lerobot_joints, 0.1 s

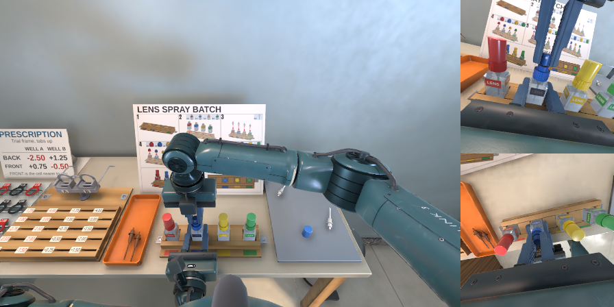R joints 72 -1 -84 83 73 -93 82, 401 88 908, -2 0 -100, 1 -100 0, 13. L joints 29 31 -97 108 -59 -90 -76, 402 88 850, 100 2 -8, 2 -100 -1, 31. Torso joints 424. Base. Head 0 40. Camera 114 0 1361, 76 0 -64, 0 -100 0
{"right_j1.pos": 72.1, "right_j2.pos": -0.5, "right_j3.pos": -84.5, "right_j4.pos": 83.1, "right_j5.pos": 72.5, "right_j6.pos": -93.5, "right_j7.pos": 81.8, "right_grip.pos": 12, "left_j1.pos": 29.4, "left_j2.pos": 30.8, "left_j3.pos": -96.9, "left_j4.pos": 108.1, "left_j5.pos": -58.9, "left_j6.pos": -89.6, "left_j7.pos": -76.2, "left_grip.pos": 28, "t1.pos": 423.9, "forward.pos": 0.0, "left.pos": 0.0, "turn_left.pos": 0.0, "pan.pos": 0.1, "tilt.pos": 40.1}

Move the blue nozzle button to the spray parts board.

{"right_j1.pos": 72.6, "right_j2.pos": -0.5, "right_j3.pos": -84.0, "right_j4.pos": 83.5, "right_j5.pos": 73.0, "right_j6.pos": -94.1, "right_j7.pos": 82.0, "right_grip.pos": 6, "left_j1.pos": 29.4, "left_j2.pos": 30.8, "left_j3.pos": -96.9, "left_j4.pos": 108.1, "left_j5.pos": -58.9, "left_j6.pos": -89.6, "left_j7.pos": -76.2, "left_grip.pos": 19, "t1.pos": 423.9, "forward.pos": -0.2, "left.pos": -0.2, "turn_left.pos": 0.0, "pan.pos": 0.0, "tilt.pos": 40.1}
